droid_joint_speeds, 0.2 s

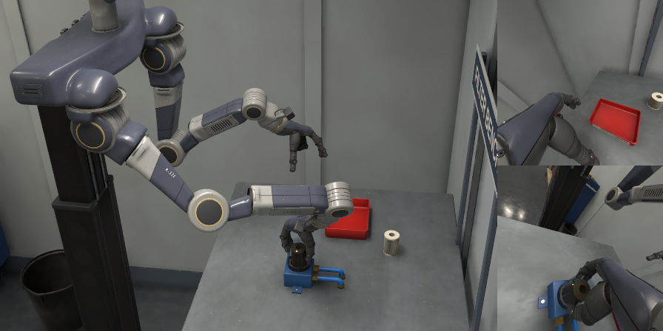R joints 1 52 -37 36 59 -104 -123, 489 -62 940, 0 0 -100, -81 58 0, 50, tips 16 15 124, 24 79 125, 5 80 125, -10 43 56, -22 42 51. L joints -8 3 5 116 -19 -81 58, 472 234 1036, 28 -22 -93, -62 -78 0, 96, tips 15 12 123, 24 -105 124, 6 -106 125, -10 -40 66, -22 -39 60. Torso joints 745. Base. Camera 700 -1375 2014, -21 83 -52, 98 21 -5

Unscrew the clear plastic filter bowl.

[-0.01, 0.01, 0.01, -0.02, -0.01, -0.01, -0.02, 0.63, 0.000, 0.000, 0.000, 0.000, 0.000, 0.000, 0.000, 0.000, 0.000, 0.000, 0.000, 0.000, 0.000, 0.000, 0.000, 0.00, 0.00, 0.00, 0.00, 0.01, 0.00, -0.01, 0.00, 0.000, 0.000, 0.000, 0.000, 0.000, 0.000, 0.000, 0.000, 0.000, 0.000, 0.000, 0.000, 0.000, 0.000, 0.000, 0.000, 0.000, 0.000, 0.00]
